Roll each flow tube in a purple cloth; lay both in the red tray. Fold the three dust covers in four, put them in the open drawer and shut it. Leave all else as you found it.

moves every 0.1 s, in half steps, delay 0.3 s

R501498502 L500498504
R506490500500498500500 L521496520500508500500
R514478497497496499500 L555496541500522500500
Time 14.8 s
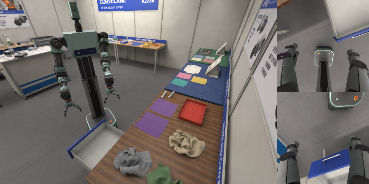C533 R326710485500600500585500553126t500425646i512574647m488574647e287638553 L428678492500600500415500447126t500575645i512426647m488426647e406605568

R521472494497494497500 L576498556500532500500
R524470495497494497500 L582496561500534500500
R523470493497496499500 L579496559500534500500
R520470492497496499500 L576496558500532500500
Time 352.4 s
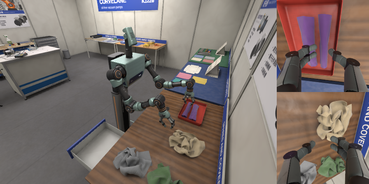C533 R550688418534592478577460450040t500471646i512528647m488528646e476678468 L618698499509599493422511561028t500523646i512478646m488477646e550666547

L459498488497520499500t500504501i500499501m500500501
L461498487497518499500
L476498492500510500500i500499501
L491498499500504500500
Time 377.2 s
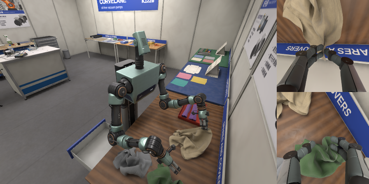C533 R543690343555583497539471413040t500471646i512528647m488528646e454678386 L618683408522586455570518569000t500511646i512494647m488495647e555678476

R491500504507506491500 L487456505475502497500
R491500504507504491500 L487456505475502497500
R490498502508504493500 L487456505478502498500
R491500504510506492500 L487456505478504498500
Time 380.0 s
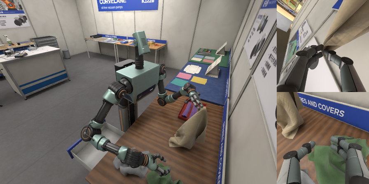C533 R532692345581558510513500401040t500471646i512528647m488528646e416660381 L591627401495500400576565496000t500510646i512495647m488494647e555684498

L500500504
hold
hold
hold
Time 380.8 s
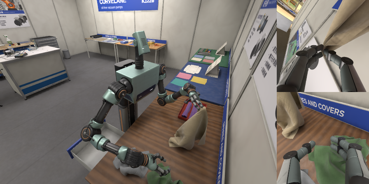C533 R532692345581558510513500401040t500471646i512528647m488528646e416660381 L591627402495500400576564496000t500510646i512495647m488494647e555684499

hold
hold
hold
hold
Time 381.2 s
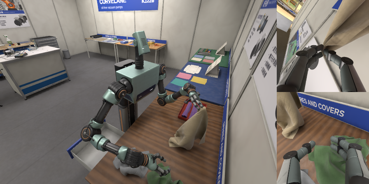C533 R532692345581558510513500401040t500471646i512528647m488528646e416660381 L591627402495500400576564496000t500510646i512495647m488494647e555684499

hold
hold
hold
hold
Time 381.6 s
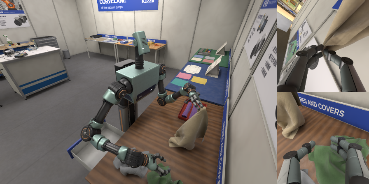C533 R532692345581558510513500401040t500471646i512528647m488528646e416660381 L591627402495500400576564496000t500510646i512495647m488494647e555684499

hold
hold
hold
hold
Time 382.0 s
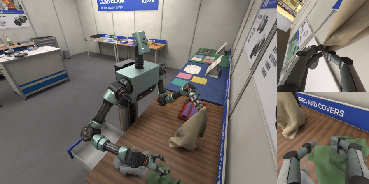C533 R532692345581558510513500401040t500471646i512528647m488528646e416660381 L591627402495500400576564496000t500510646i512495647m488494647e555684499

hold
hold
hold
hold
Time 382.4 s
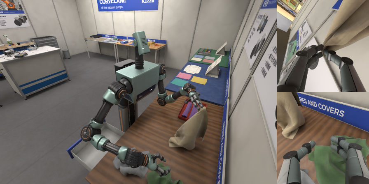C533 R532692345581558510513500401040t500471646i512528647m488528646e416660381 L591627402495500400576564496000t500510646i512495647m488494647e555684499

hold
hold
B499500500
B495499501
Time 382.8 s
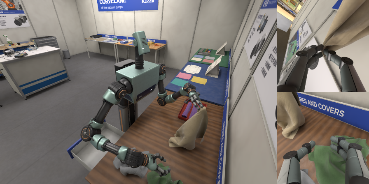C533 R532692345581558510513500401040t500471646i512528647m488528646e416660381 L591627402495500400576564496000t500510646i512495647m488494647e555684499

B486497503
B476495506
B466493508
B459491510
B451490511
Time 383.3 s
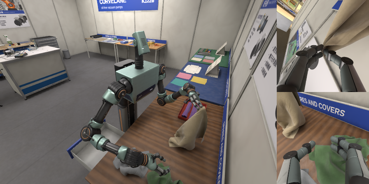C533 R531692347581558511513500401040t500471646i512528647m488528646e414660382 L590628403495501400576565497000t500510646i512495647m488494647e552684500

B446489513
B440487514
B437486515
B435486516
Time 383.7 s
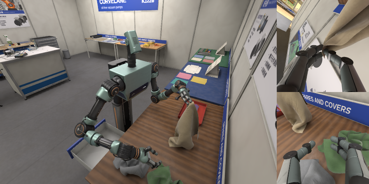C533 R519692358581558513516500401040t500471646i512528647m488528646e402660389 L576627416498500400576564499000t500510646i512495647m488494647e537685511

B434485516
B436486515
B438487515
B439487515
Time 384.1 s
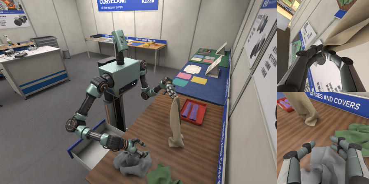C533 R500692374580558517520500402040t500471646i512528647m488528646e382660399 L554627434503500400576564502000t500510646i512495647m488494647e510684528

B443487514
B448489512
B456491510
B464492508
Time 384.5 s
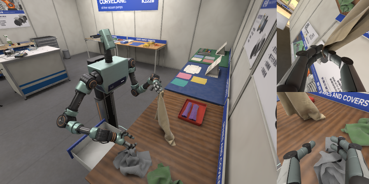C533 R481692389579558520525500403040t500471646i512528647m488528646e362660409 L532627452507500400576565506000t500510646i512495647m488494647e484684543

B473494507
B482496505
B491498503
hold
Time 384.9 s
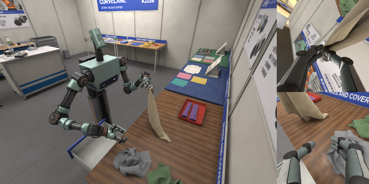C533 R465691399579557523528500404040t500471646i512528647m488528646e346660415 L514627464511500401576564508000t500510646i512495647m488494647e464684554

hold
hold
R499496503 L497496503
R495486504e500490500 L493486505e500490500
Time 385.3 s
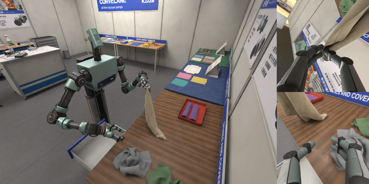C533 R462692402578557524529500404040t500471646i512528647m488528646e342660417 L510627467512500401576564509000t500510646i512495647m488494647e459684556

R495476504e500480500 L496476506e501478502
R499468503e503472503 L500468504e501468502
R501460502e503464501 L501460502e501462497
R501450502e500456496 L501450502e504458494
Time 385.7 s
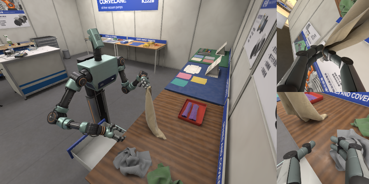C533 R462691401578558524529500404040t500471646i512528647m488528646e342659416 L511627466512500401576565509000t500510646i512495647m488494647e459684556

R499446503e500454494 L499448503e507456495
R499450503e499456496 L499450503e506458498
R499456503e500460500 L500458504e502460499
R499460503e501462502 L500460504e498460501
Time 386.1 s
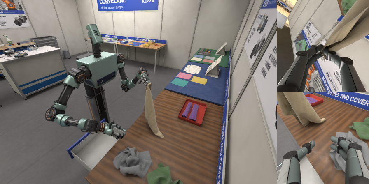C533 R462682401578558524529500404040t500471646i512528647m488528646e342651416 L511618466512500401576564509000t500510646i512495647m488494647e459676555

R499460503e501462502 L499460503e498460501
R499458503e501462502 L499458503e499460498
R499458503e503462501 L499458503e500458500
R499458503e503462501 L499458503e500460500
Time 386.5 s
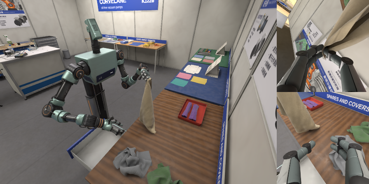C533 R462672401578558524529500404040t500471646i512528647m488528646e342641415 L511608467512501401576564509000t500510646i512495647m488494647e460667555

R499456503e502460499 L500456504e500460500
R499456503e502460499 L498456505e500460500
R499458503e501462502 L497458503e500460500
R499458503e501462502 L499460503e497460499
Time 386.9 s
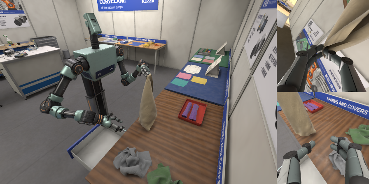C533 R462664401578558524529500404040t500471646i512528647m488528646e342632416 L511599466512500401576564509000t500510646i512495647m488494647e460658555

R499460503e501462502 L499460503e500460500
R499460503e503462501 L499458503e500460500
R499458503e503462501 L500458504e500460500
R499458503e503462501 L500460504e500460500
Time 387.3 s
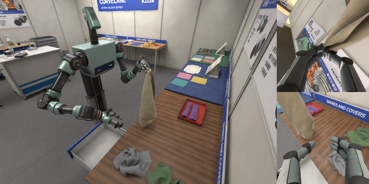C533 R462654401578558524529500404040t500471646i512528647m488528646e342623415 L511590466512500401576564509000t500510646i512495647m488494647e460649555

R499462503e503464503 L500462504e496460501
R499470503e504470509 L499470503e491462504
R499482503e503482507 L499482503e493476503
hold
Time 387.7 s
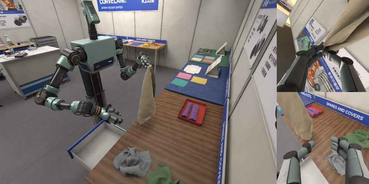C533 R462646401578558524529500404040t500471646i512528647m488528646e342615416 L511581466512500401576564509000t500510646i512495647m488494647e460640555

hold
R499496503
hold
hold
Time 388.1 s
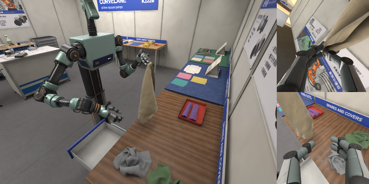C533 R462642401578558524529500404040t500471646i512528647m488528646e342610417 L511578467512500401576564509000t500510646i512495647m488494647e458634556

hold
hold
hold
hold
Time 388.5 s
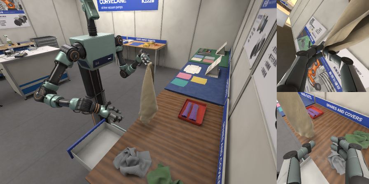C533 R462642401578558524529500404040t500471646i512528647m488528646e342610417 L511578466512500401576564509000t500510646i512495647m488494647e459634556

hold
hold
hold
hold
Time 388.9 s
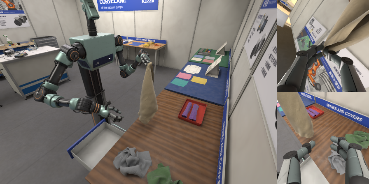C533 R462642401578558524529500404040t500471646i512528647m488528646e342610417 L511577466512500401576564509000t500510646i512495647m488494647e459634556

hold
hold
hold
hold
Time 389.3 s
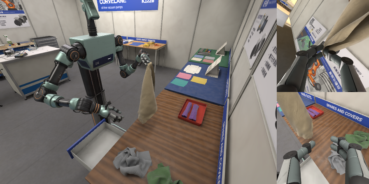C533 R462642401578558524529500404040t500471646i512528647m488528646e342610417 L511577466512500401576564509000t500510646i512495647m488494647e459634556

hold
hold
hold
hold
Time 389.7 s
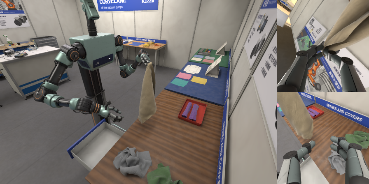C533 R462642401578558524529500404040t500471646i512528647m488528646e342610417 L511577466512500401576564509000t500510646i512495647m488494647e459634556

hold
hold
hold
hold
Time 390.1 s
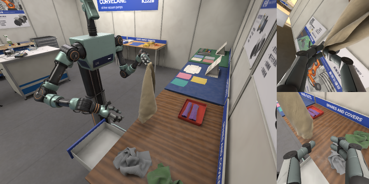C533 R462642401578558524529500404040t500471646i512528647m488528646e342610417 L511577466512500401576564509000t500510646i512495647m488494647e459634556

hold
hold
hold
hold
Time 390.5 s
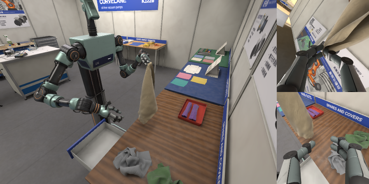C533 R462642401578558524529500404040t500471646i512528647m488528646e342610417 L511577466512500401576564509000t500510646i512495647m488494647e459634556

hold
hold
hold
hold
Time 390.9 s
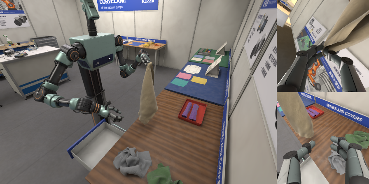C533 R462642401578558524529500404040t500471646i512528647m488528646e342610417 L511577466512500401576564509000t500510646i512495647m488494647e459634556

hold
hold
hold
hold
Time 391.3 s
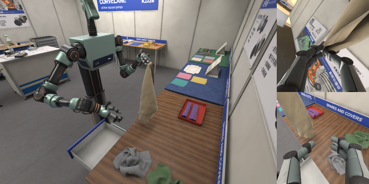C533 R462642401578558524529500404040t500471646i512528647m488528646e342610417 L511577466512500401576564509000t500510646i512495647m488494647e459634556

hold
hold
hold
hold
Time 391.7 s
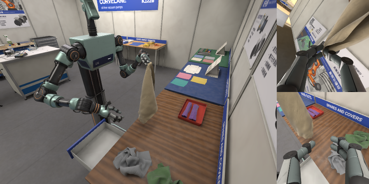C533 R462642401578558524529500404040t500471646i512528647m488528646e342610417 L511577466512500401576564509000t500510646i512495647m488494647e459634556

hold
hold
hold
hold
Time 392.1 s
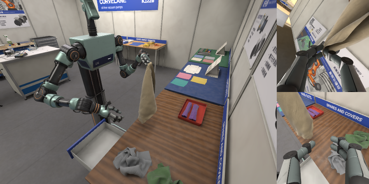C533 R462642401578558524529500404040t500471646i512528647m488528646e342610417 L511577466512500401576564509000t500510646i512495647m488494647e459634556

hold
hold
hold
hold
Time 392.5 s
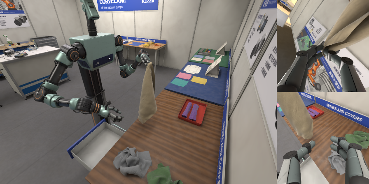C533 R462642401578558524529500404040t500471646i512528647m488528646e342610417 L511577466512500401576564509000t500510646i512495647m488494647e459634556

hold
hold
hold
hold
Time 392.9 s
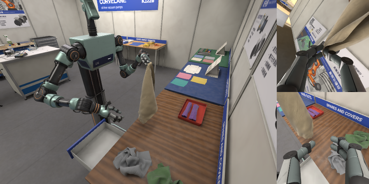C533 R462642401578558524529500404040t500471646i512528647m488528646e342610417 L511577466512500401576564509000t500510646i512495647m488494647e459634556

hold
hold
hold
hold
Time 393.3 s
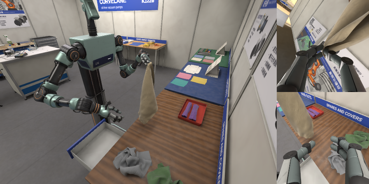C533 R462642401578558524529500404040t500471646i512528647m488528646e342610417 L511577466512500401576564509000t500510646i512495647m488494647e459634556

hold
hold
R498502507501498497500t500493500i500507500m500507500 L498498505498500516500
R498504511502498495500t500490500i500510500m500510500 L498498505496500529500
R499506513502498495500 L499496503496500534500
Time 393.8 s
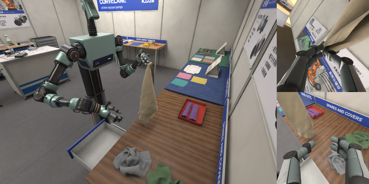C533 R462642401578558524529500404040t500471646i512528647m488528646e342610417 L511577466512500401576564509000t500510646i512495647m488494647e459634556

R499506513502498495500 L499494503495500536500
R499508513502496495500 L499496503495500536500
R499506513502496495500 L500496504496500534500
R499506513502498493500 L500496504496500534500
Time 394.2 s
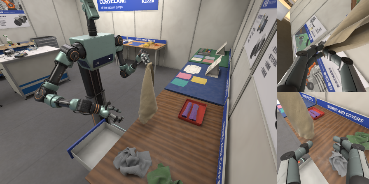C533 R462643403579555526530501405056t500463646i512536647m488536646e342611418 L511577467512501401564577508000t500510646i512495647m488494647e459634556

R499506513502498493500 L499496503494500534500
R499506513500496496500 L499496503495500536500
R499506513502496495500 L499496503497500536500
R499506513502498495500 L500496504496500534500
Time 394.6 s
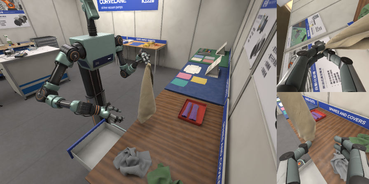C533 R462645405581551528532501405059t500461646i512537647m488538646e341613420 L511577467512501401540591505000t500508645i512497646m488496646e460634556

R499508513502498495500 L500496504496500534500
R499506513502496495500 L497498503496500534500
R499506513502496495500 L497496503494500534500
R498506511502498495500 L499496503495500536500
